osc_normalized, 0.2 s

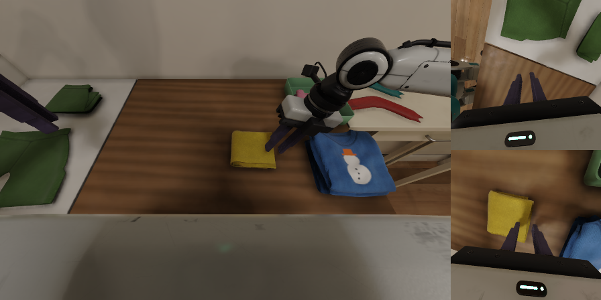R 384 -151 39, 0 26 -97, 0 -97 -26, 34. L 360 386 178, 4 0 -100, 87 49 4, 22. Base. Head 0 58. Camera 138 0 423, 53 0 -85, 0 -100 0

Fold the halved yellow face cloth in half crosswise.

[-0.010, -0.013, -0.026, 0.041, -0.003, -0.001, 0.47, 0.000, 0.000, 0.000, 0.000, 0.000, 0.000, 0.65, 0.000, 0.000, 0.000, 0.000, 0.000]
